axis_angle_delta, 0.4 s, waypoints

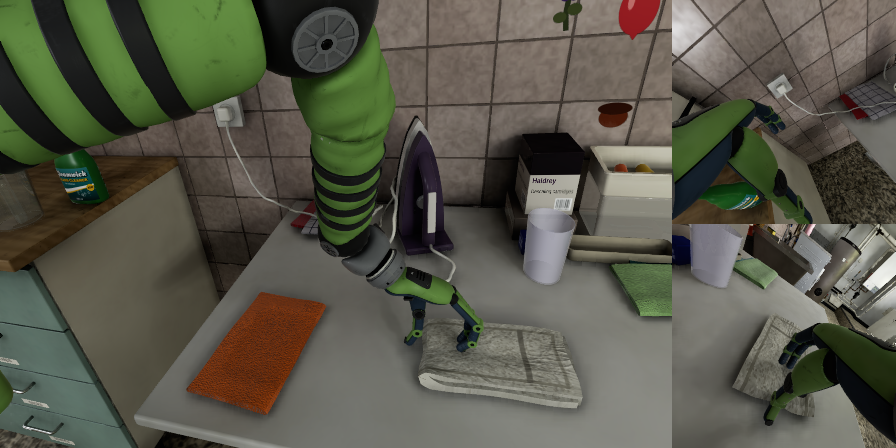R 469 -663 770, -1 -13 -99, -2 -99 13, 70, tips 15 -1 145, 24 84 143, 6 84 143. L 654 -24 1116, 0 0 -100, -100 0 0, 118, tips 15 27 141, 23 -110 144, 6 -110 144. Camera -40 -685 1290, 82 28 -49, 26 -96 -10

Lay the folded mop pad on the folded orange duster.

right position: 0.1 0.1 -1.5; rotation: 0.02 -1.00 0.01 0.4; gripper: 7.0; thumb: 0.0 -0.1 0.0; middle: 0.0 0.0 0.0
left position: 0.0 0.0 0.0; rotation: -0.46 -0.87 -0.18 0.1
